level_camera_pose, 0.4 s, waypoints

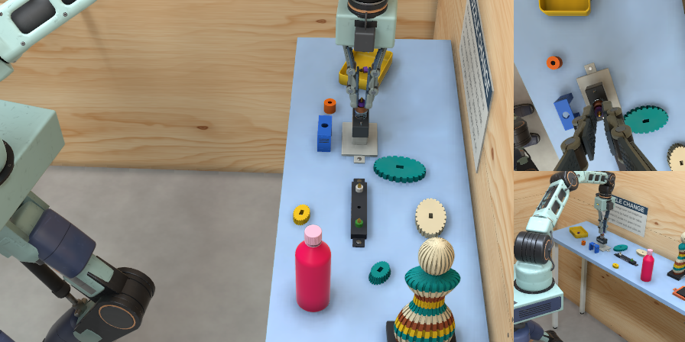R 143 901 1114, 0 100 0, 99 0 -16, 11. Base. Camera 1723, -3 69 72, 100 5 0
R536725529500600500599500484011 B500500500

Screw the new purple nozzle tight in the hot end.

R535726528499600499550499414008
